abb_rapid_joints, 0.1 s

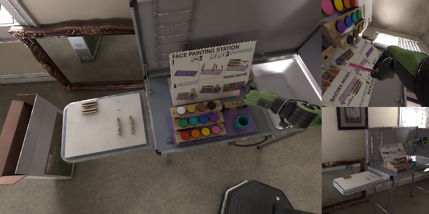R joints 2 50 122 -65 -20, 529 -448 1042, 38 -83 -42, 91 40 3, 0, tips 15 35 125, 16 56 126, 7 45 63, -10 42 56. Torso joints 717. Base. Camera 712 29 1691, 17 -37 -91, -93 -37 -2
MoveAbsJ [2.4,50.1,121.7,-64.8,-19.5], vmax, fine, tool0;
g_MoveTo 0.2;
Set_thumb [14.8,35.3,124.6];
Set_index [16.0,56.1,125.8];
Set_middle [6.7,44.8,63.5];
Set_ring [-9.8,42.2,56.2];
Set_torso [717.4];
Set_base [0.0,0.0,0.0];

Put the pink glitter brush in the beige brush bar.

MoveAbsJ [-3.7,54.8,119.2,-53.6,-15.0], vmax, fine, tool0;
g_MoveTo 0.5;
Set_thumb [17.0,53.9,117.6];
Set_index [19.1,39.4,119.0];
Set_middle [6.6,44.9,63.4];
Set_ring [-9.7,41.4,56.7];
Set_base [-0.1,0.0,0.0];
